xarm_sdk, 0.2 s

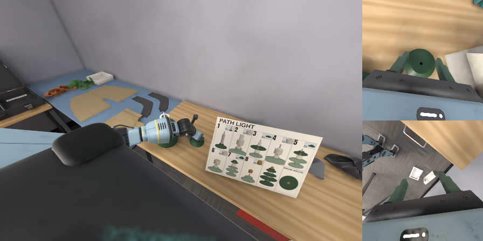R 303 -467 1032, 1 -1 -100, 76 -65 1, 80. L 586 255 854, 61 -10 -79, -16 -99 0, 69. Base. Head 35 41. Camera 95 48 1441, 62 43 -66, 57 -82 0
right.set_servo_cartesian([303.4, -467.2, 1031.7, 179.3, 0.2, 49.7])
right.set_gripper_position(617)
left.set_servo_cartesian([586.4, 254.8, 854.1, 179.8, -38.2, -9.2])
left.set_gripper_position(530)
base.move(0.0, 0.0, 0.0)
head.move(34.5, 41.3)

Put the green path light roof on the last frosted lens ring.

right.set_servo_cartesian([303.5, -467.2, 1031.6, 179.3, 0.2, 49.7])
left.set_servo_cartesian([586.4, 254.8, 851.1, 179.8, -38.2, -9.3])
base.move(0.2, 0.0, 0.0)
head.move(34.4, 41.3)
